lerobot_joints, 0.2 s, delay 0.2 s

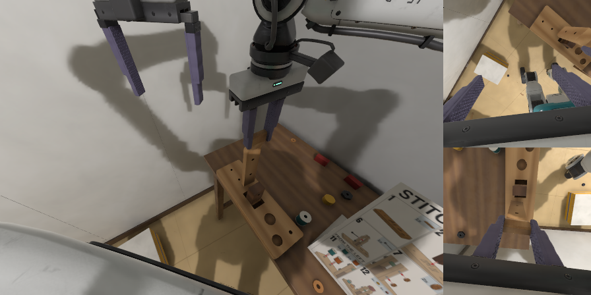R joints 114 9 -93 87 -70 94 37, 431 6 301, 6 -4 -100, -64 76 -7, 46. L joints 148 38 -122 96 -47 95 -132, 407 209 406, 0 0 -100, 0 -100 0, 128. Torso joints 390. Base. Head 15 47. Camera 147 21 559, 66 18 -73, 26 -97 0
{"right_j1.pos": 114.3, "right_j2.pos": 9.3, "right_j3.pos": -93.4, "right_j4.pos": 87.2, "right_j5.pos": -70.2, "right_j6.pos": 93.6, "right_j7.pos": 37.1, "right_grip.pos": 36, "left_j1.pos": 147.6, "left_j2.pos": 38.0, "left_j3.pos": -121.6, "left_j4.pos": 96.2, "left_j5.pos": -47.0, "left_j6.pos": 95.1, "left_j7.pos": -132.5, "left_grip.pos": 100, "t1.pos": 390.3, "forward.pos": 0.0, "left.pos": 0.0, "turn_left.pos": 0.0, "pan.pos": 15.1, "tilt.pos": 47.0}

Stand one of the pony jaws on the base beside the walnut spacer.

{"right_j1.pos": 113.8, "right_j2.pos": 10.1, "right_j3.pos": -93.1, "right_j4.pos": 91.6, "right_j5.pos": -70.4, "right_j6.pos": 93.5, "right_j7.pos": 35.1, "right_grip.pos": 28, "left_j1.pos": 147.7, "left_j2.pos": 38.1, "left_j3.pos": -121.6, "left_j4.pos": 96.3, "left_j5.pos": -47.0, "left_j6.pos": 95.1, "left_j7.pos": -132.5, "left_grip.pos": 100, "t1.pos": 390.3, "forward.pos": 0.0, "left.pos": 0.0, "turn_left.pos": 0.0, "pan.pos": 15.0, "tilt.pos": 47.0}
